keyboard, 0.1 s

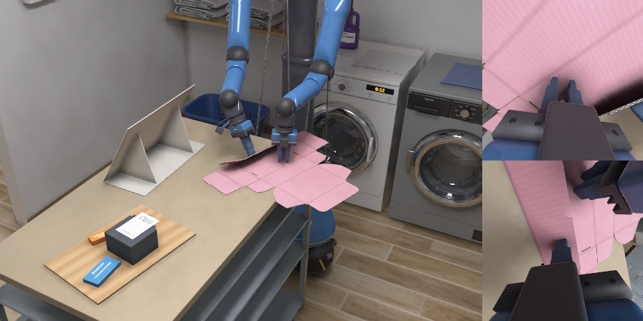R 30 1124 1902, 38 88 -29, 57 -47 -68, 0. L 158 1154 1897, 0 100 -1, -100 0 9, 20. Base. Camera 1169, 0 52 85, 100 1 0

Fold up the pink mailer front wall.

R> a3 r8 w5 i1 j1 L> x1
